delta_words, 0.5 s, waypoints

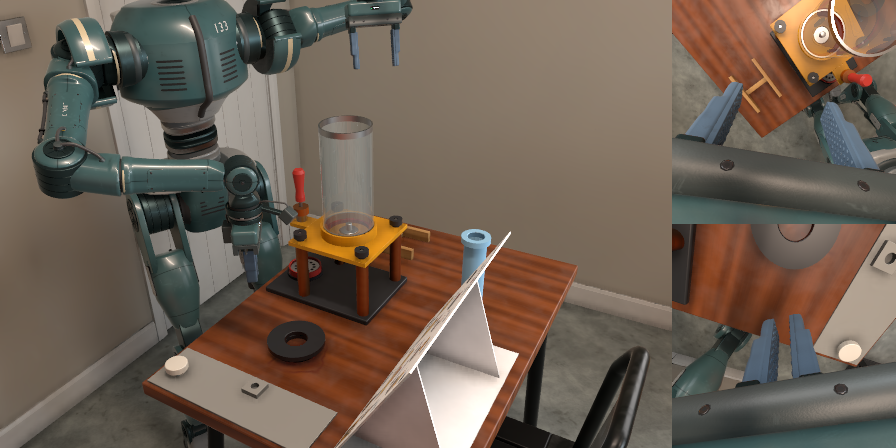R -188 658 1029, 0 100 0, 5 0 -100, 12. L 73 328 1324, 5 96 -26, -98 0 -17, 73. Base. Camera 818, -2 47 88, 100 4 0

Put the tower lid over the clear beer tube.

R right 1 tipaway 0 L right 1 tipaway 0 B521512606
